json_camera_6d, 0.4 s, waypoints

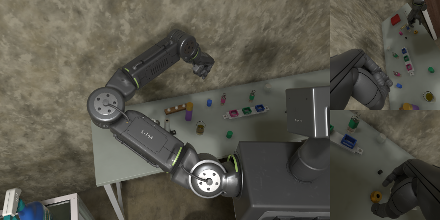R 596 43 1156, 0 64 77, 9 -77 63, 22, tips 12 15 104, 13 64 105, 5 37 62, -8 34 55, -18 33 50. L 136 -119 930, 0 63 78, -85 41 -33, 0, tips 17 -37 67, 14 -40 105, 5 -37 63, -8 -34 56, -18 -33 50. Base. Camera 1902, 0 -63 -78
{"right": {"position": [0.596, 0.043, 1.156], "rotation": [-0.996, -0.073, 0.054, 0.090, -0.769, 0.633], "gripper": 0.022, "thumb": [0.012, 0.015, 0.104], "index": [0.013, 0.064, 0.105], "middle": [0.005, 0.037, 0.062], "ring": [-0.008, 0.034, 0.055], "little": [-0.018, 0.033, 0.050]}, "left": {"position": [0.136, -0.119, 0.930], "rotation": [0.528, 0.661, -0.534, -0.849, 0.412, -0.330], "gripper": 0.000, "thumb": [0.017, -0.037, 0.067], "index": [0.014, -0.040, 0.105], "middle": [0.005, -0.037, 0.063], "ring": [-0.008, -0.034, 0.056], "little": [-0.018, -0.033, 0.050]}, "base": [0.000, 0.000, 0.000]}

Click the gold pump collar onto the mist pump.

{"right": {"position": [0.631, 0.040, 1.208], "rotation": [-0.980, -0.157, 0.126, 0.201, -0.762, 0.616], "gripper": 0.023, "thumb": [0.012, 0.014, 0.105], "index": [0.013, 0.064, 0.105], "middle": [0.005, 0.037, 0.062], "ring": [-0.008, 0.034, 0.055], "little": [-0.017, 0.033, 0.050]}, "left": {"position": [0.136, -0.119, 0.930], "rotation": [0.528, 0.661, -0.534, -0.850, 0.411, -0.330], "gripper": 0.000, "thumb": [0.017, -0.037, 0.067], "index": [0.014, -0.041, 0.106], "middle": [0.005, -0.037, 0.064], "ring": [-0.008, -0.034, 0.056], "little": [-0.018, -0.033, 0.050]}, "base": [0.000, 0.000, 0.000]}
